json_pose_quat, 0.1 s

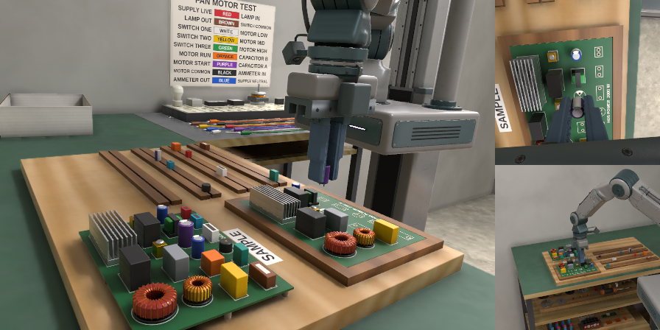R 478 409 84, 0 -1 -100, -99 -14 0, 14. Camera 784 785 216, -45 -86 -26, -89 45 6
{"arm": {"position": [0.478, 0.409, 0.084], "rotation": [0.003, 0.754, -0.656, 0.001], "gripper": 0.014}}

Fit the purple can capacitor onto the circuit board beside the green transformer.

{"arm": {"position": [0.477, 0.412, 0.080], "rotation": [0.003, 0.751, -0.660, 0.001], "gripper": 0.000}}
